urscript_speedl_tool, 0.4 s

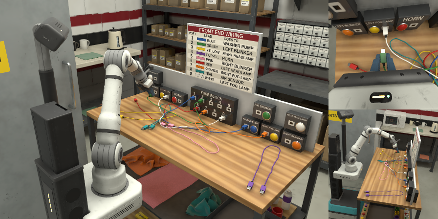R -78 663 1711, 39 84 39, 71 0 -71, 17. Base. Camera 748, 0 41 91, 100 0 0

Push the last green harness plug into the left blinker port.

speedl(in_tool([0.017, -0.130, 0.052, 0.00, 0.00, 0.00]), a=5)
rq_move(255)
set_base([0.000, 0.000, 0.000])
